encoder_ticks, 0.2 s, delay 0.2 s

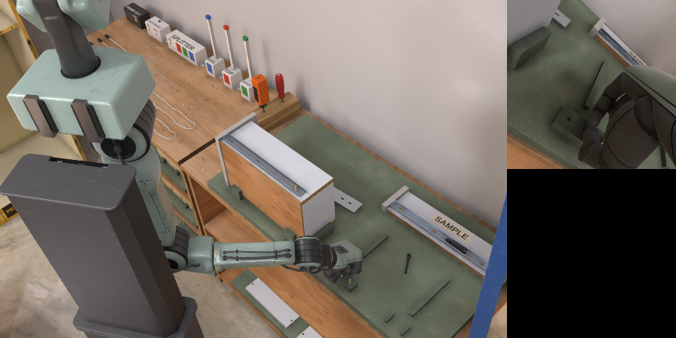R joints 74 -6 93 24 -58 -49, 273 -384 812, -4 -4 -100, 83 -56 -1, 0, tips 23 44 129, 25 65 131, 8 54 78, -14 50 69. Torso joints 794. Base. Camera -665 -580 2252, 64 28 -71, 27 -95 -13
2895,1979,3105,2325,1387,1490,0,23,44,129,25,65,131,8,54,78,-14,50,69,794,0,0,2048

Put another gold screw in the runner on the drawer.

2895,1976,3150,2316,1351,1510,0,24,51,126,26,60,128,8,54,77,-14,51,68,794,0,0,2048
